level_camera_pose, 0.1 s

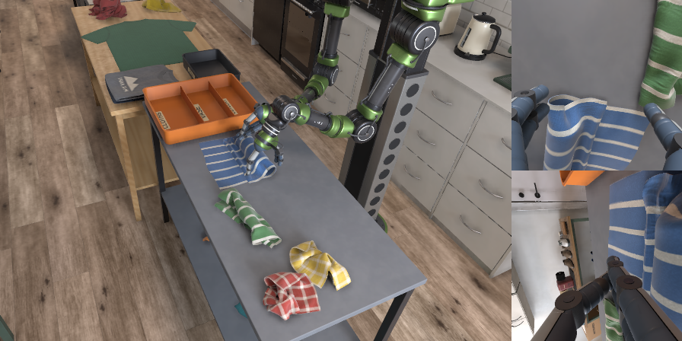R -8 964 1348, -80 47 -37, 43 88 21, 0, tips 0 18 141, 12 21 157, -12 22 158. L 82 971 1147, 0 100 0, -84 0 -54, 112, tips 0 65 145, 12 -63 147, -12 -64 147. Base. Camera 1083, 4 65 76, 100 -5 0
R498741587420547463543588521000t500500500i500500500m500500500 L520743537500600500416500446112t500500500i500500500m500500500 B500500500

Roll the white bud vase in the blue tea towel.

R496744585416538461534593517000t500516487i500494499m500495499
